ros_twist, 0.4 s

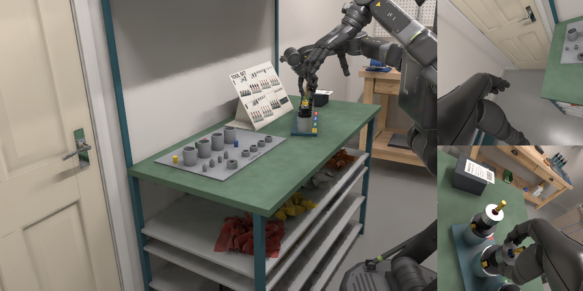R 382 -549 152, 0 0 -100, -83 -56 0, 33, tips 15 22 124, 24 70 125, 6 71 125, -10 42 56, -22 41 51. L 407 290 423, 0 0 -100, -97 -25 0, 96, tips 15 12 123, 21 -106 124, 4 -106 125, -13 -107 122, -28 -104 102. Base. Camera 572 1453 668, 12 -92 -37, -99 -11 -5

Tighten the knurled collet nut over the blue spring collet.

right_twist: {linear: {x: -0.001, y: 0.000, z: -0.001}, angular: {x: -0.01, y: 0.00, z: -1.91}}
right_gripper: {position: 0.018}
right_thumb: {thumb_x: 0.000, thumb_y: 0.000, thumb_z: 0.000}
right_index: {index_x: 0.000, index_y: 0.000, index_z: 0.000}
right_middle: {middle_x: 0.000, middle_y: 0.000, middle_z: 0.000}
right_ring: {ring_x: 0.000, ring_y: 0.005, ring_z: -0.003}
right_little: {little_x: 0.000, little_y: 0.000, little_z: 0.000}
left_twist: {linear: {x: 0.000, y: -0.001, z: 0.000}, angular: {x: 0.00, y: 0.00, z: 0.00}}
left_gripper: {position: 0.096}
left_thumb: {thumb_x: 0.000, thumb_y: 0.000, thumb_z: 0.000}
left_index: {index_x: 0.000, index_y: 0.000, index_z: 0.000}
left_middle: {middle_x: 0.000, middle_y: 0.000, middle_z: 0.000}
left_ring: {ring_x: 0.000, ring_y: 0.000, ring_z: 0.000}
left_little: {little_x: 0.000, little_y: 0.000, little_z: 0.000}
cmd_vel: {linear: {x: 0.000, y: 0.000}, angular: {z: 0.000}}
